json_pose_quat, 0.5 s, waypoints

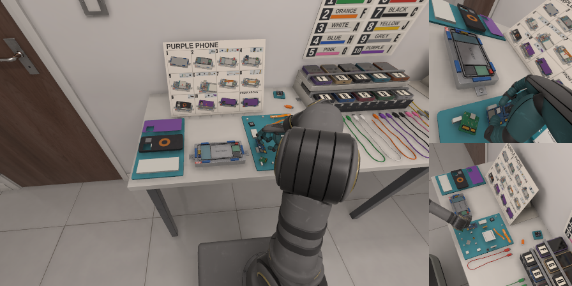R 438 -66 50, -14 14 -98, 81 59 -4, 10, tips 14 23 90, 15 55 92, 6 36 62. Base. Head -5 48. Camera 18 152 556, 67 -6 -74, -9 -100 0
{"arm": {"position": [0.438, -0.066, 0.050], "rotation": [0.095, -0.452, -0.887, -0.028], "gripper": 0.010, "thumb": [0.014, 0.023, 0.090], "index": [0.015, 0.055, 0.092], "middle": [0.006, 0.036, 0.062]}, "base": [0.000, 0.000, 0.000], "head": [-0.086, 0.838]}

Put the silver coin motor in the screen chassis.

{"arm": {"position": [0.395, -0.138, 0.036], "rotation": [0.076, -0.721, -0.687, -0.049], "thumb": [0.015, 0.023, 0.090]}, "head": [-0.088, 0.837]}
